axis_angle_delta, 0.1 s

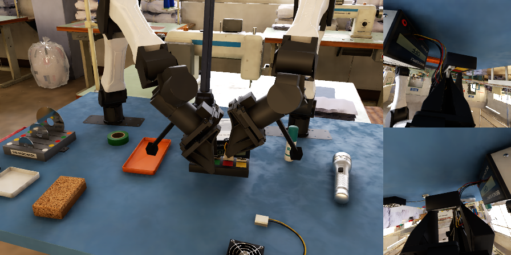R 389 59 868, 0 74 -67, -100 2 2, 47. L 377 102 893, -2 -79 -61, 100 -2 0, 6. Camera 1006 108 1255, -89 -13 -43, -15 99 0

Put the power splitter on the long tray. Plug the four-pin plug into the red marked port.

right position: 0.0 0.0 -0.1; rotation: 0.93 -0.31 -0.20 0.4; gripper: 3.7
left position: 0.0 0.0 -0.1; rotation: 0.88 -0.42 -0.20 0.5; gripper: 0.0
